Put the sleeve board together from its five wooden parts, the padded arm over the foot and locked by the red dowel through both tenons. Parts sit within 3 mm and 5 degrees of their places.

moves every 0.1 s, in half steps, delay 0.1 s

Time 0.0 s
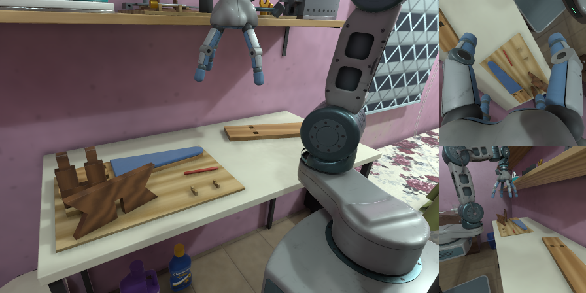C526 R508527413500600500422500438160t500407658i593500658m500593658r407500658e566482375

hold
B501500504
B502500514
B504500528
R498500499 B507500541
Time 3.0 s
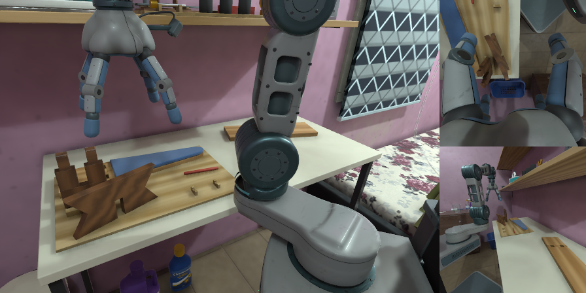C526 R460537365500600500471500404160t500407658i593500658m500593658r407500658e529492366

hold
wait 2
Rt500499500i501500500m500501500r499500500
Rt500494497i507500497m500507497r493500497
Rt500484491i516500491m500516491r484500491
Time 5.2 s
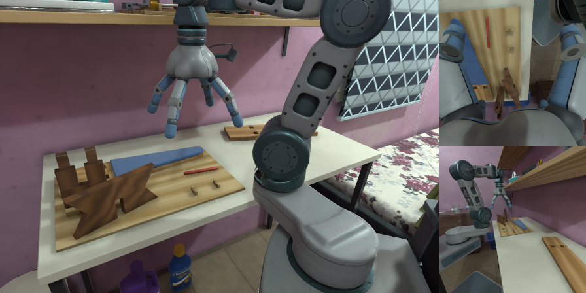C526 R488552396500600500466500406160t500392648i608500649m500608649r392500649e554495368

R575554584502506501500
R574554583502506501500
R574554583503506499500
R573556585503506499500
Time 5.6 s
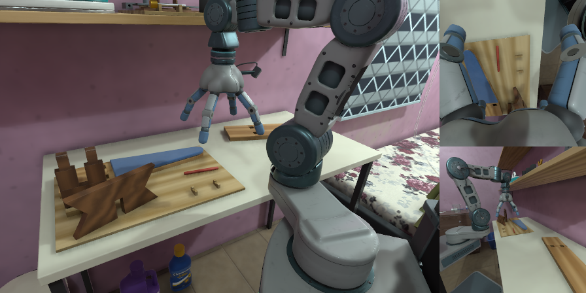C526 R505564414499600499462499408160t500392649i608500649m500608649r392500649e560494368

R570556586503506499500
R572554587503506499500
R570552588503506499500
R569552590503506499500
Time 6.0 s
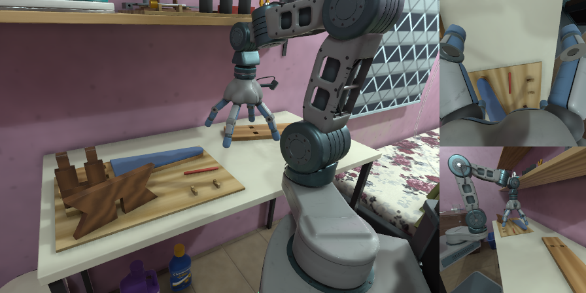C526 R523577435500600499457499410160t500392649i608500649m500608649r392500649e558492378

R568552592503506499500
R568550594503506499500
R564546597503506499500
R563544600503506499500
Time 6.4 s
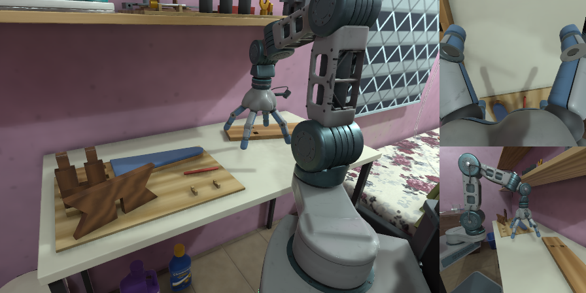C526 R537588455500600499453499412160t500392649i608500649m500608649r392500649e557494395

R560540603503506499500
R558534607503506499500
R552524611503506499500
R546516616503506499500
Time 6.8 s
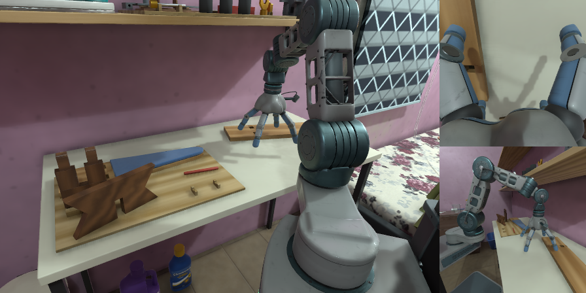C526 R549595474500600499449499414160t500392649i608500649m500608649r392500649e559500410

R535506618504506500500
R524500612504504500500
R512502588503502499500
R501508560503502499500
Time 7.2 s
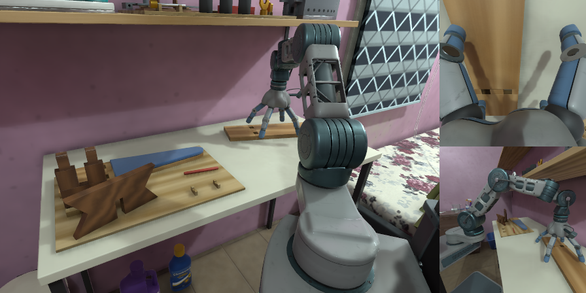C526 R558597498499600499445499416160t500392649i608500649m500608649r392500649e561514428

R494506532
R494500511
hold
R498498499500500500500
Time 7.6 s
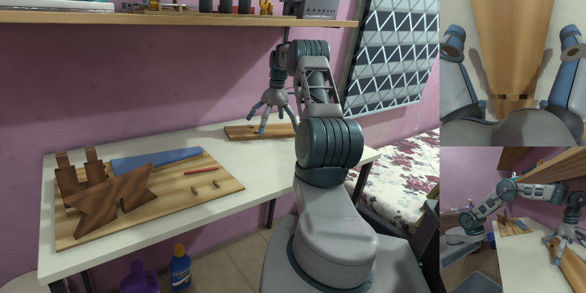C526 R559599506500600500445500417160t500392649i608500649m500608649r392500649e560521435

hold
hold
hold
hold
R498512499
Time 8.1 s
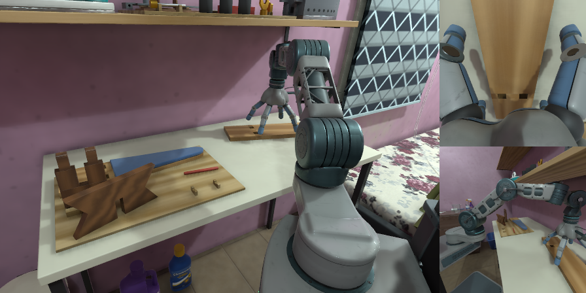C526 R559598506500600500445500417160t500392649i608500649m500608649r392500649e560521435

R498524499
R497526501
R499522502
R500514500
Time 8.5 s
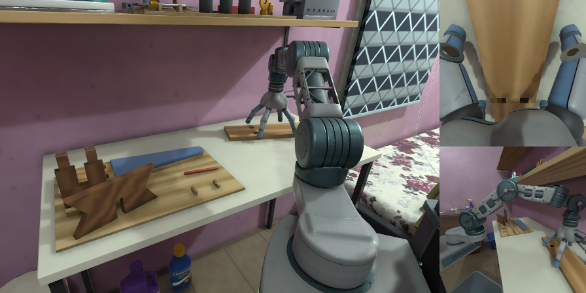C526 R558603506500600500445500417160t500392649i608500649m500608649r392500649e560522435

hold
hold
hold
Rt500506504i492500505m500492505r508500505
Rt500512508i486500509m500486509r514500509
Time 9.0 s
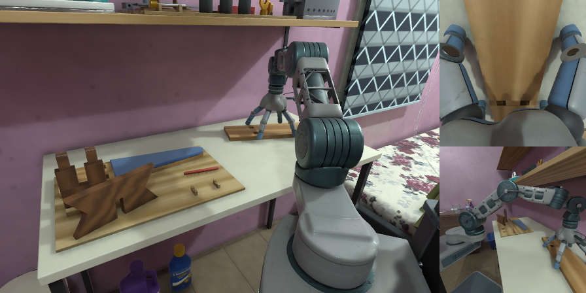C526 R558604506500600500445500417160t500394650i606500650m500606650r394500650e560523436

Rt500512508i486500508m500486508r514500508
Rt500512505i486500505m500486505r514500505
Rt500514502i494500502m500494502r514500502
Rt500507503i488500505m500488505r511500505
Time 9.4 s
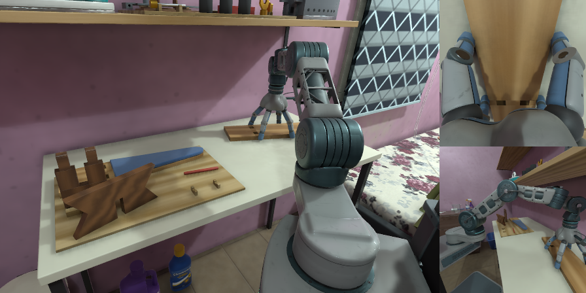C526 R558604506500600500445500417160t500406657i595500656m500595656r406500656e560523436

Rt500520507i465500509m500465509r532500509
Rt500534508i442500507m500442507r554500507
R500502500t500538507i438500505m500438505r560500505
R500494500
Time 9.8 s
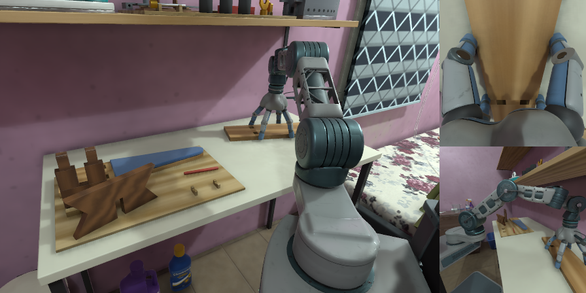C526 R558603506500600500445500417160t500409658i593500658m500593658r408500658e560523435

R500486500
R500478500
R500474500
R500480500
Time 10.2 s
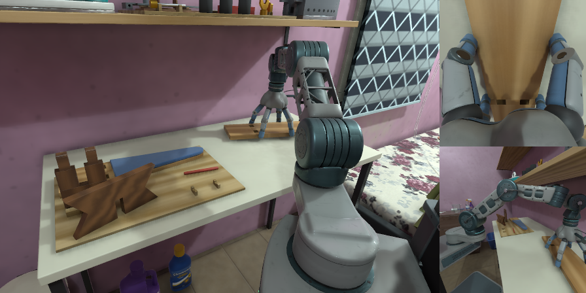C526 R558601506500600500445500417160t500409658i592500658m500592658r409500658e560522435

R500488500
hold
hold
R499494480500496500500
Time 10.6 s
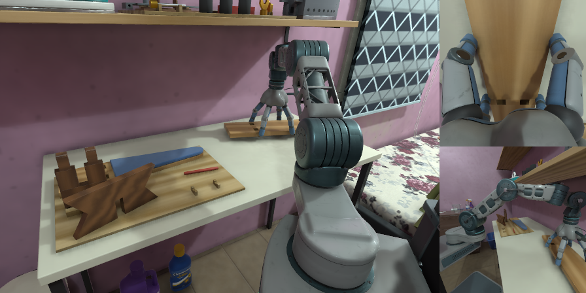C526 R558599506500600500445500417160t500409658i592500658m500592658r409500658e560522435

R500490455500494500500
R500484421500492500500
R499484393500488500500e516420416
R499488378500488500500
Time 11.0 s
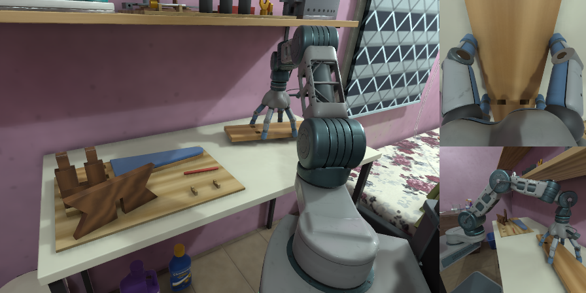C526 R558598494500600500449500414160t500409658i592500658m500592658r409500658e561513428

R501492370500490500500i440501504m501440504r559501504
R498498369498490499500i440501504m501440504r559501504
R497502371496490500500i440501504m501440504r559501504
R499508378497488501500i440501504m501440504r559501504
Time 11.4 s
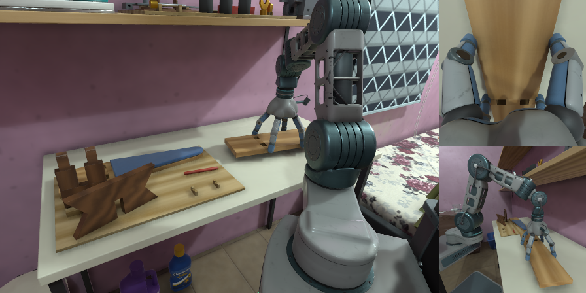C526 R558598467500600501456501410160t500409658i592500658m500592658r409500658e564498406

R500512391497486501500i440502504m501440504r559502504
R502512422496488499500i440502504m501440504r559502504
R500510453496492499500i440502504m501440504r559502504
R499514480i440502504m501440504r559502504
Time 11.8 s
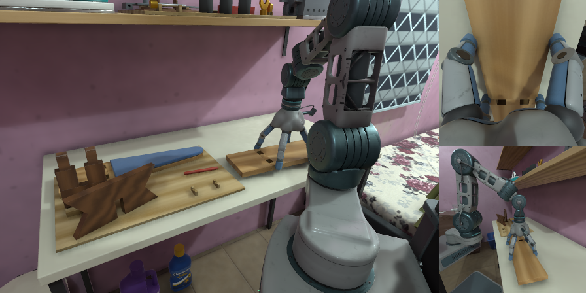C526 R558601446501600501465501406160t500409658i592500658m500592658r409500658e567493388

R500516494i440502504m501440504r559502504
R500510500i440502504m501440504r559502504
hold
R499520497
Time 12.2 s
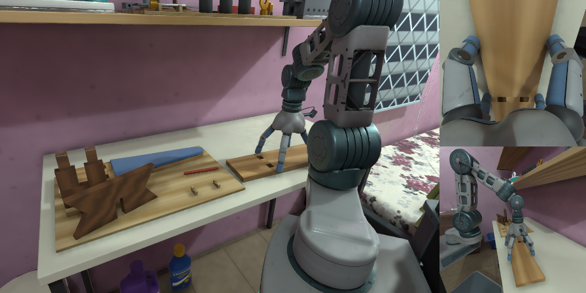C526 R558598445500600501465501406117t500433664i562500664m500570663r433500664e567492387

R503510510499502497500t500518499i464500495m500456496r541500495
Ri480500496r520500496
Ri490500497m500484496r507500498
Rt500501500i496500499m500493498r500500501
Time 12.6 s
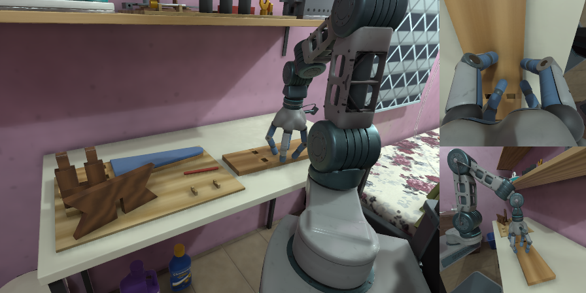C526 R559599446501600502465503406064t500450662i532500661m500534661r471500660e567493386

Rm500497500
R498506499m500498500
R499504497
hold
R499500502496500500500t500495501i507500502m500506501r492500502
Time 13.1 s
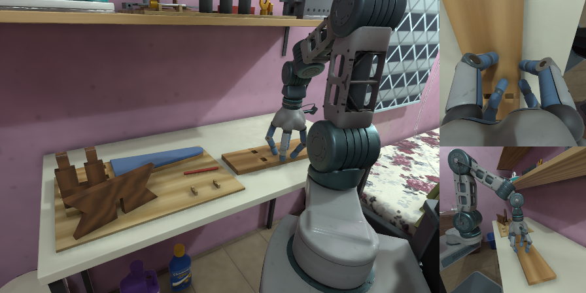C526 R559598446501600502465502406061t500450663i530500660m500531661r472500660e567493386

R497488507493498502500t500475499i535500503m500534502r464500503
R490482520494498504500t500457493i564500495m500563495r436500495
R486490533497498503500t500454488i565500488m500564488r435500488
R483500539m500543487
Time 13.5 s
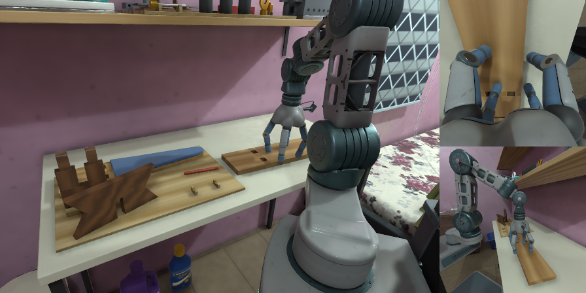C526 R558596448500600499466499406117t500425662i561500664m500561664r439500664e567493388

R485504535500498500500t500487494
R490502522
R497500509
hold
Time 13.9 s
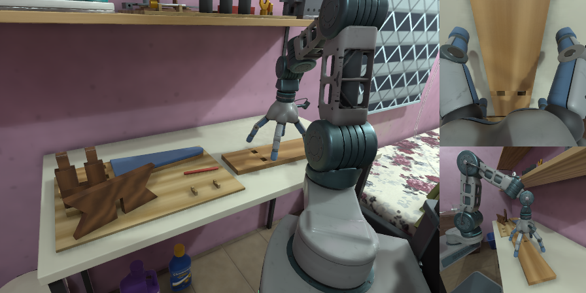C526 R555597455499600498467498406160t500396651i604500651m500603651r397500652e565494395

hold
Rt500494495i506500495m500507495r494500495
Rt500483488i517500488m500518488r482500488
Rt500484489r484500489
hold
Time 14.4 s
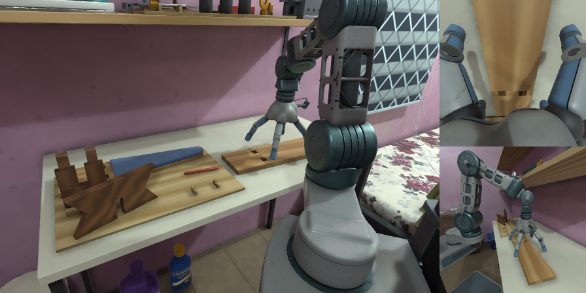C526 R555596455499600499467499406160t500388646i611500647m500611646r389500647e565494395

hold
hold
hold
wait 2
R500516500t500507504i493500504m500493504r507500504
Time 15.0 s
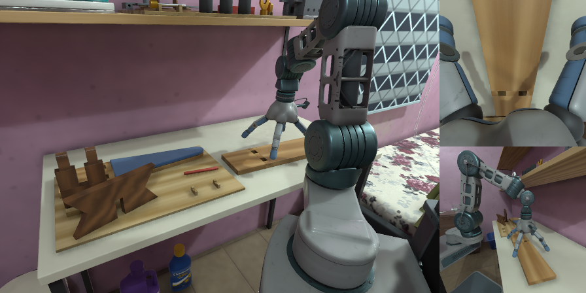C526 R555596455499600499467499406160t500379640i620500640m500621640r379500640e565494395

R500532500t500513509i487500509m500487509r513500509
R500540500t500513509i487500509m500487509r513500509
R500536500t500501500i500500499m500500499r500500499
R500520500t500510505i486500507m500486507r515500507
